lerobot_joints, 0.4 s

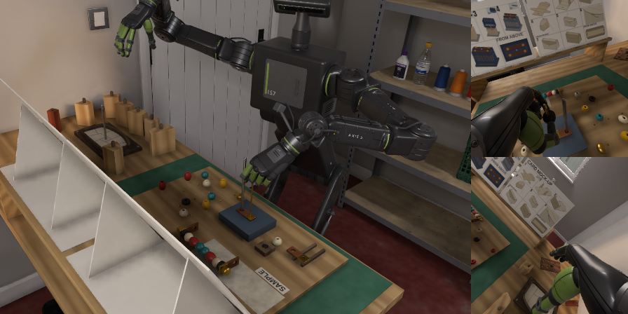R joints 122 71 -75 103 -89 101 -148, 417 -364 402, 0 0 -100, 100 0 0, 96, tips 15 -12 123, 21 106 124, 4 106 125, -13 107 122, -28 104 102. L joints 76 60 -70 112 77 -56 50, 501 162 171, -7 -42 -90, -98 17 -1, 12, tips 17 -27 106, 18 -64 108, 7 -44 65, -10 -41 58, -21 -41 53. Torso joints 425. Base. Camera 1345 712 817, -70 -51 -50, -61 79 5
{"right_j1.pos": 122.1, "right_j2.pos": 70.9, "right_j3.pos": -74.6, "right_j4.pos": 102.6, "right_j5.pos": -89.2, "right_j6.pos": 101.0, "right_j7.pos": -148.4, "right_grip.pos": 100, "right_thumb_x.pos": 15.0, "right_thumb_y.pos": -12.0, "right_thumb_z.pos": 123.1, "right_index_x.pos": 21.1, "right_index_y.pos": 105.6, "right_index_z.pos": 124.2, "right_middle_x.pos": 3.9, "right_middle_y.pos": 106.3, "right_middle_z.pos": 125.3, "right_ring_x.pos": -12.5, "right_ring_y.pos": 106.7, "right_ring_z.pos": 121.6, "right_little_x.pos": -28.1, "right_little_y.pos": 104.4, "right_little_z.pos": 102.2, "left_j1.pos": 75.7, "left_j2.pos": 60.1, "left_j3.pos": -70.2, "left_j4.pos": 111.6, "left_j5.pos": 77.3, "left_j6.pos": -55.8, "left_j7.pos": 50.4, "left_grip.pos": 12, "left_thumb_x.pos": 17.2, "left_thumb_y.pos": -27.5, "left_thumb_z.pos": 106.2, "left_index_x.pos": 17.9, "left_index_y.pos": -64.3, "left_index_z.pos": 107.5, "left_middle_x.pos": 6.7, "left_middle_y.pos": -44.0, "left_middle_z.pos": 65.4, "left_ring_x.pos": -9.6, "left_ring_y.pos": -41.5, "left_ring_z.pos": 58.3, "left_little_x.pos": -21.5, "left_little_y.pos": -41.0, "left_little_z.pos": 52.7, "t1.pos": 425.0, "forward.pos": 0.0, "left.pos": 0.0, "turn_left.pos": 0.0}

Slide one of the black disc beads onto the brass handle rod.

{"right_j1.pos": 122.1, "right_j2.pos": 70.8, "right_j3.pos": -74.6, "right_j4.pos": 102.6, "right_j5.pos": -89.2, "right_j6.pos": 101.0, "right_j7.pos": -148.4, "right_grip.pos": 100, "right_thumb_x.pos": 14.9, "right_thumb_y.pos": -12.0, "right_thumb_z.pos": 123.1, "right_index_x.pos": 21.1, "right_index_y.pos": 105.6, "right_index_z.pos": 124.2, "right_middle_x.pos": 3.9, "right_middle_y.pos": 106.3, "right_middle_z.pos": 125.3, "right_ring_x.pos": -12.6, "right_ring_y.pos": 106.7, "right_ring_z.pos": 121.6, "right_little_x.pos": -28.2, "right_little_y.pos": 104.3, "right_little_z.pos": 102.2, "left_j1.pos": 72.2, "left_j2.pos": 60.3, "left_j3.pos": -71.4, "left_j4.pos": 111.4, "left_j5.pos": 74.3, "left_j6.pos": -52.4, "left_j7.pos": 50.4, "left_grip.pos": 9, "left_thumb_x.pos": 17.1, "left_thumb_y.pos": -29.0, "left_thumb_z.pos": 105.1, "left_index_x.pos": 18.5, "left_index_y.pos": -60.3, "left_index_z.pos": 105.9, "left_middle_x.pos": 6.7, "left_middle_y.pos": -44.0, "left_middle_z.pos": 65.3, "left_ring_x.pos": -9.7, "left_ring_y.pos": -41.5, "left_ring_z.pos": 58.2, "left_little_x.pos": -21.2, "left_little_y.pos": -41.1, "left_little_z.pos": 52.6, "t1.pos": 425.0, "forward.pos": 0.2, "left.pos": 0.1, "turn_left.pos": 0.0}
